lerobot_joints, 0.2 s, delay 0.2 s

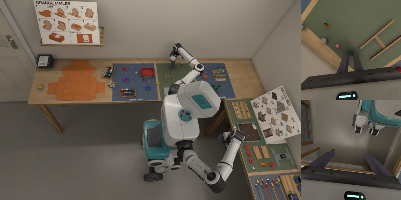R joints -11 136 44 120 -38 86 -128, 303 -216 1064, 0 0 -100, 0 100 0, 128. L joints 89 38 93 81 -89 -87 26, 152 720 820, 0 0 -100, -57 -82 0, 17. Torso joints 276. Base. Camera -340 -582 2394, 13 50 -86, 99 -9 10
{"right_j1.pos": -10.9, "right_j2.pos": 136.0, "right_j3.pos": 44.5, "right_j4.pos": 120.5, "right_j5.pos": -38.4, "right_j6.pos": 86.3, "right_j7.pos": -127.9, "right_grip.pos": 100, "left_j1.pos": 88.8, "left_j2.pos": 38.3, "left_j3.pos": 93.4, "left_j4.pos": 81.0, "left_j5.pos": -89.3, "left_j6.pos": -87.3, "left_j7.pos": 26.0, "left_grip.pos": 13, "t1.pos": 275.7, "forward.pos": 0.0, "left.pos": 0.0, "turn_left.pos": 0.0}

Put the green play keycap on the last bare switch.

{"right_j1.pos": -10.9, "right_j2.pos": 136.0, "right_j3.pos": 44.5, "right_j4.pos": 120.5, "right_j5.pos": -38.4, "right_j6.pos": 86.3, "right_j7.pos": -127.9, "right_grip.pos": 100, "left_j1.pos": 93.0, "left_j2.pos": 37.8, "left_j3.pos": 84.9, "left_j4.pos": 86.0, "left_j5.pos": -92.0, "left_j6.pos": -93.3, "left_j7.pos": 23.2, "left_grip.pos": 0, "t1.pos": 275.8, "forward.pos": 0.1, "left.pos": 0.0, "turn_left.pos": 0.0}
